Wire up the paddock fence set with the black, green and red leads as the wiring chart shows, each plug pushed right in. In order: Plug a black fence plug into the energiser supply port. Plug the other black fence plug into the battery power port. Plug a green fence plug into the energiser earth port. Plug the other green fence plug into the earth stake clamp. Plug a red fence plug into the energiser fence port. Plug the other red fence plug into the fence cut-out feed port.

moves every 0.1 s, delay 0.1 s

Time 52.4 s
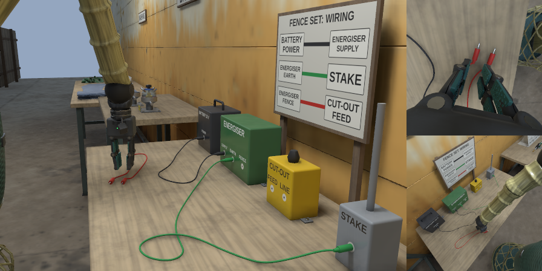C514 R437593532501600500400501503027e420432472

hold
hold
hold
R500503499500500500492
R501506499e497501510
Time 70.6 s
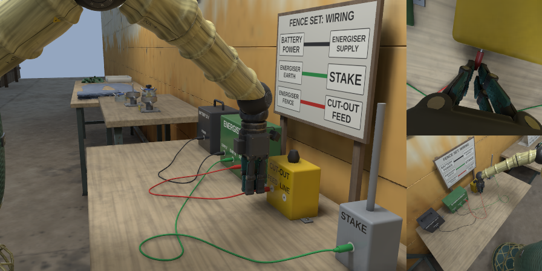C514 R534592477502600501528500404012e462475399

R505499502
R506499502
R507498503
R508498503
R508499503
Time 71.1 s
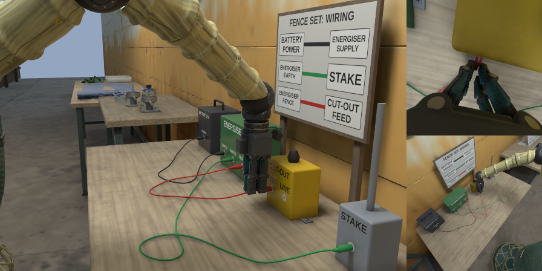C514 R535592478501600500528500404012e463476400

hold
R503500501
R500501500
hold
hold
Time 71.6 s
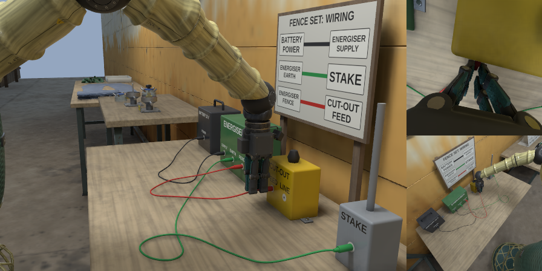C514 R536592478502600501528500404012e463476400

R500500501
hold
R500500501500500500515
hold
hold
hold
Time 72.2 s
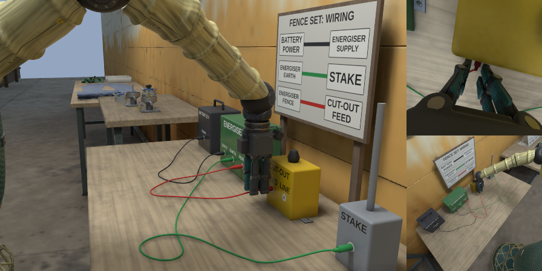C514 R536592478502600501528500404027e463476400

R499499500
R497495499
R494488498
R486478496e488488487
R478470494500500500540e483484480
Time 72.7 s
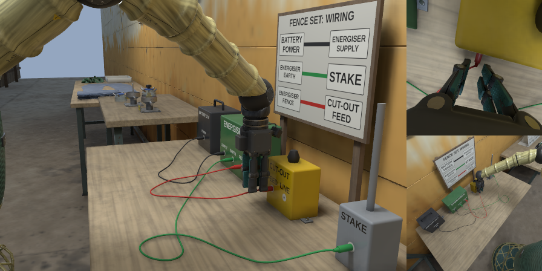C514 R534589477502600501528500404027e462474399

R472466492
R470464491500500500500
R469464491
R468464490e474483476
R469465490e475486476
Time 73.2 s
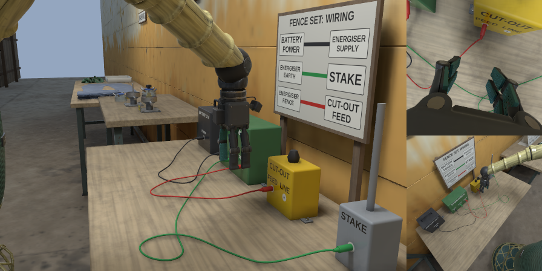C514 R519570472503600501528500404067e450463388

R472468491e477487479
R479476494e483490486
R486485497
R494493499
R498498500
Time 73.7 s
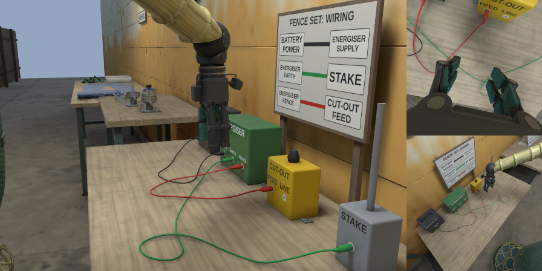C514 R508557469503600501528500404067e439457377

hold
hold
hold
hold
hold
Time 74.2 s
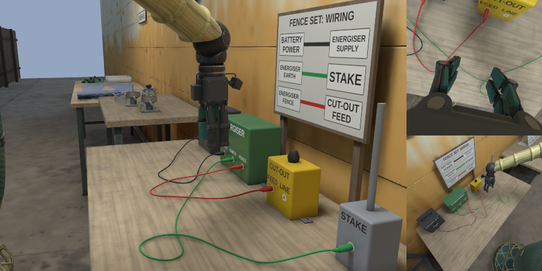C514 R507557468503600501528500404067e438457377

hold
hold
hold
hold
hold
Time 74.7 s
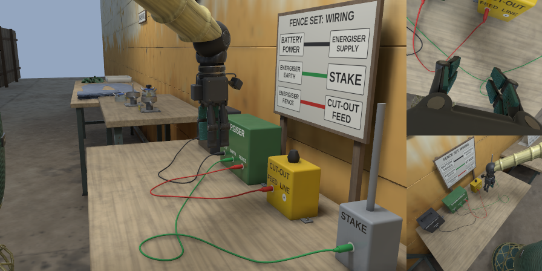C514 R507557468502600501528500404067e438457377

done
